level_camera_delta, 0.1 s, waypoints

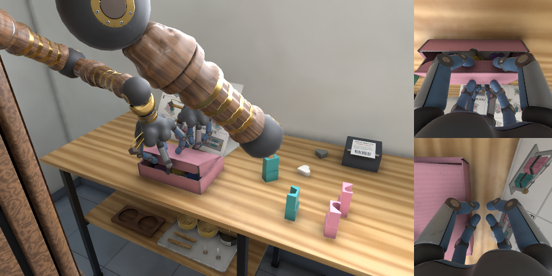R -79 570 1029, -12 99 6, 95 10 29, 29, tips 0 -25 179, 24 0 179, 0 24 179, -23 0 178. L -163 525 877, 17 94 31, -94 25 -25, 65, tips 0 45 178, 43 3 179, 0 -40 177, -40 0 178. Base. Camera 1425, -2 47 88, 100 4 0

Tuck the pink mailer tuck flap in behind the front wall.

R498504497501501501501t500501499i500500500m500500500r481492505 L500515500501500500486t500497499i497497499m500502499r502501499 B499500500
